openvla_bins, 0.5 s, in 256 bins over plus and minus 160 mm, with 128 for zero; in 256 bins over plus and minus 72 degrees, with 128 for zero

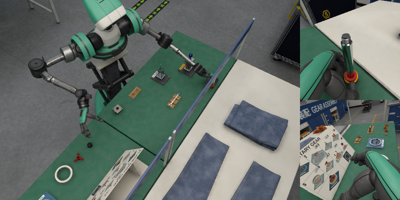R -322 166 1442, 64 67 37, -50 73 -46, 96, tips 15 -12 123, 21 106 124, 4 106 125, -13 107 122, -28 104 102. L 495 -112 1945, 23 85 47, -85 41 -33, 19, tips 18 -22 107, 18 -69 107, 6 -44 67, -10 -41 60, -21 -40 55. Base. Camera 1574, 2 -55 -84

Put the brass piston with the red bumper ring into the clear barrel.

128 128 128 128 128 128 255 128 128 128 128 128 128 128 128 128 128 128 128 128 128 128 128 128 128 128 128 128 71 127 130 127 127 123 128 128 128 133 128 129 132 128 129 132 128 128 128
